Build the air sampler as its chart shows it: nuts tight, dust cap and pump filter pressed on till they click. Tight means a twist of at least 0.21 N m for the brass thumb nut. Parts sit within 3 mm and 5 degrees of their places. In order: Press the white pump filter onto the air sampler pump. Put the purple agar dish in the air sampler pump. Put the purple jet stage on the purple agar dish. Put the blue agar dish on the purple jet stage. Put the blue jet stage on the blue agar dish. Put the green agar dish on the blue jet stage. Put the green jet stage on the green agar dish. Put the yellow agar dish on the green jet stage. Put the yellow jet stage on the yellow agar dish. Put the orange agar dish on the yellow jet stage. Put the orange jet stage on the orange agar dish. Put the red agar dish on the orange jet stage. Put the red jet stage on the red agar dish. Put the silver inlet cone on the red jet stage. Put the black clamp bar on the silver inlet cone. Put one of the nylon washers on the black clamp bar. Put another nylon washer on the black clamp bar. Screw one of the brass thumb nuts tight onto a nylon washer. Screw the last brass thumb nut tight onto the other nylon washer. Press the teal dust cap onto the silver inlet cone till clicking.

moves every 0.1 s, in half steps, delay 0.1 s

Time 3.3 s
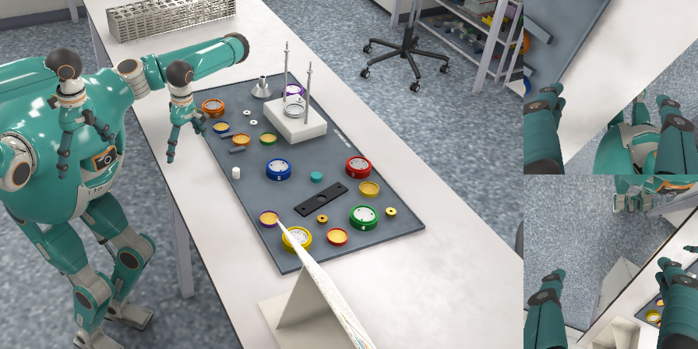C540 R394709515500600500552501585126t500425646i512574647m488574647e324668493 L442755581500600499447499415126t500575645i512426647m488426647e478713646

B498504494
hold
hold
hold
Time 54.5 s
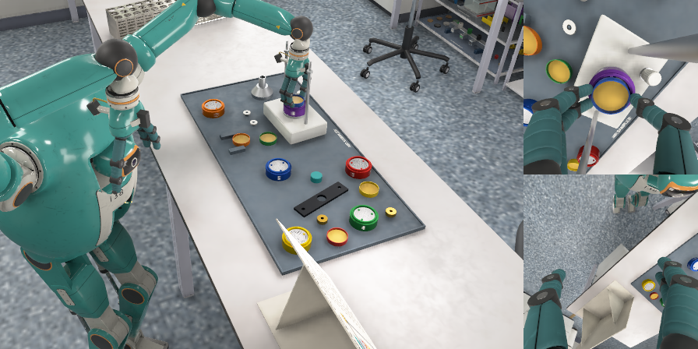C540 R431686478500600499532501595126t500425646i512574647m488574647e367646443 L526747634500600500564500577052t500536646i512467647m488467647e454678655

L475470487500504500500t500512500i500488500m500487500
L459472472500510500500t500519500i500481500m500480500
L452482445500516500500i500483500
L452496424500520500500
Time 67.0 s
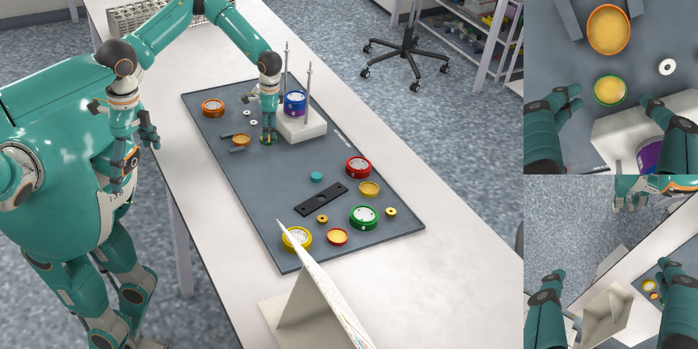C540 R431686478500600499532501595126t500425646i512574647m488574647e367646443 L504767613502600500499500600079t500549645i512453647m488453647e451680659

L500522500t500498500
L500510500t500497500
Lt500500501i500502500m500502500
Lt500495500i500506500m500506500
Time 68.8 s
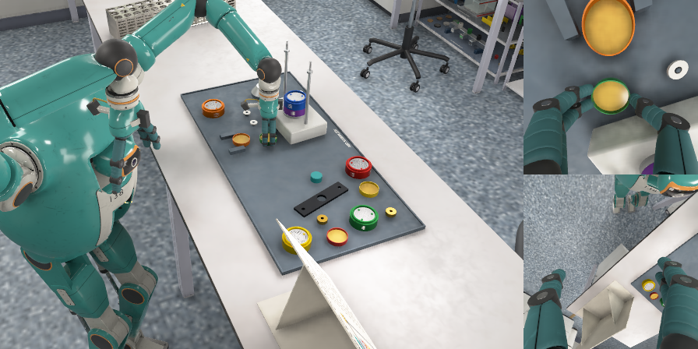C540 R431686478500600499532501595126t500425646i512574647m488574647e367646443 L504770613502600500500500600049t500534646i512468647m488469647e452680658

L506448510500510500500
L511426517500518500500e479486511
L515414521500522500500e479482508
L517410523501522502500
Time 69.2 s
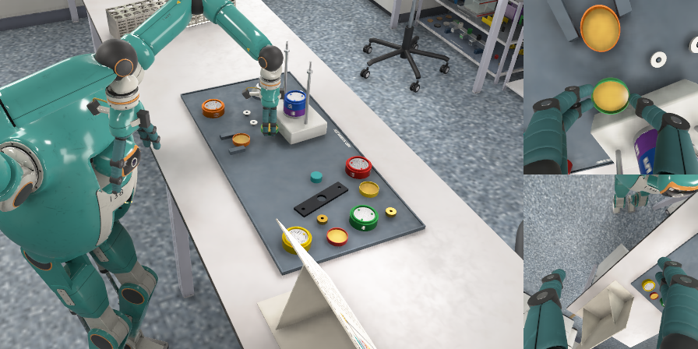C540 R431686478500600499532501595126t500425646i512574647m488574647e367646443 L506757616502600500510500600049t500534646i512468647m488469647e447677661

L517424523499520503500
L518440522499518503500
L519460519501514502500
L518474517500510500500
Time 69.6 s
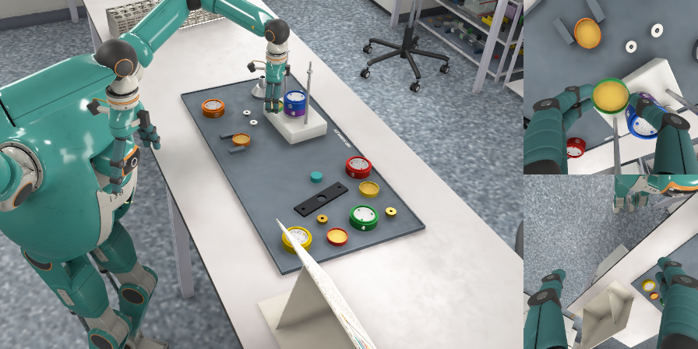C540 R431686478500600499532501595126t500425646i512574647m488574647e367646443 L510741621501600500524500597049t500534646i512468647m488469647e446676661

L523484521500510500500
L531490528501510502500
L548496539501514502500
L559500546500516500500
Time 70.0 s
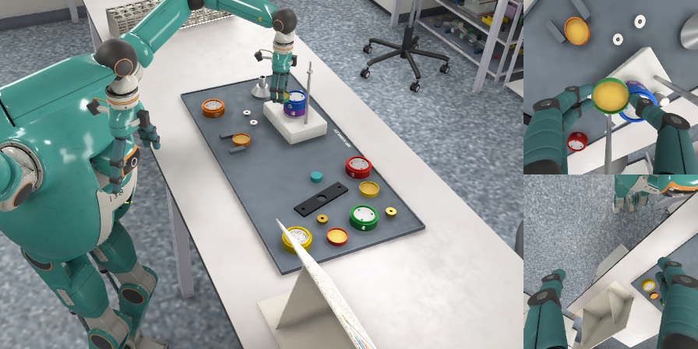C540 R431686478500600499532501595126t500425646i512574647m488574647e367646443 L516738626500600500532500595049t500534646i512468647m488469647e449676658

L553502540500516500500
L539502528502512499500
L518502514
L505500504
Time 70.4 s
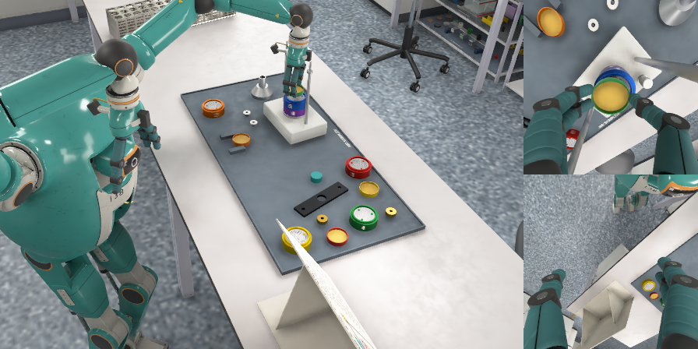C540 R432686478500600499532501595126t500425646i512574647m488574647e367646443 L526738634499600500541500591049t500534646i512468647m488469647e454676654

hold
hold
L500510500
L500518500
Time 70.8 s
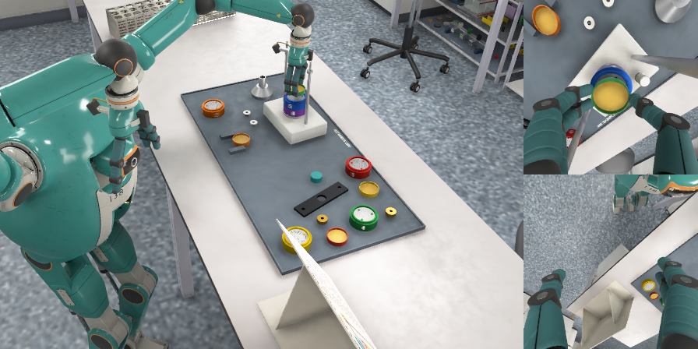C540 R431686478500600499532501595126t500425646i512574647m488574647e367646443 L526739634500600501541499591049t500534646i512468647m488469647e454677655

L498518501
L498514501
L500510500
L500508500
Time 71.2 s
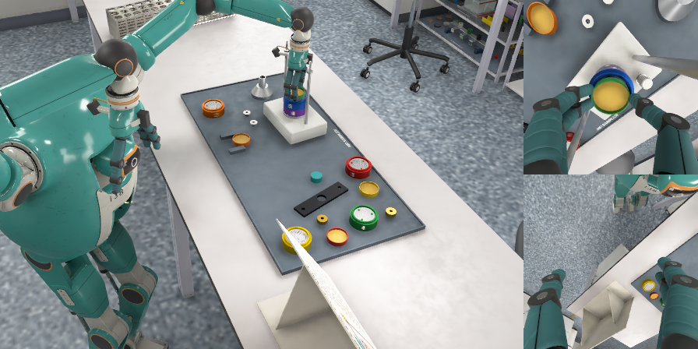C540 R431686478500600499532501595126t500425646i512574647m488574647e367646443 L526742634500600501541499591049t500534646i512468647m488469647e454677655

L500506500
hold
L500502500
hold
hold
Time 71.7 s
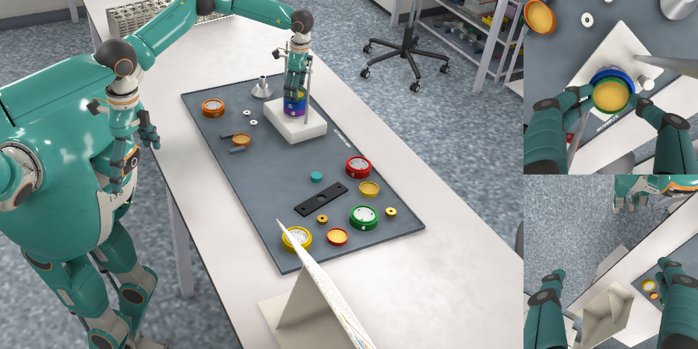C540 R431686478500600499532501595126t500425646i512574647m488574647e367646443 L526743634500600500541500591049t500534646i512468647m488469647e454678655

L501502502500502500500t500495499i500505499m500505499
L501500502t500498500i500502500m500502500
Lt500501500i500499500m500499500
L500494500t500502500i500498500m500498500
L499484498t500503500i500496500m500496500e497488499
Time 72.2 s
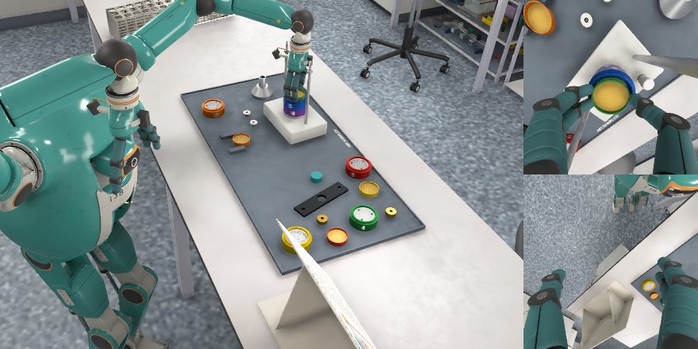C540 R431686478500600499532501595126t500425646i512574647m488574647e367646443 L526743634500600500542500591051t500536646i512467647m488468647e454678655

L495472496t500504500i500495500m500495500
L475468483500498500500t500511500i500488500m500488500
L457472468t500519500i500481500m500481500
L454482449500494500500t500516500i500483500m500483500
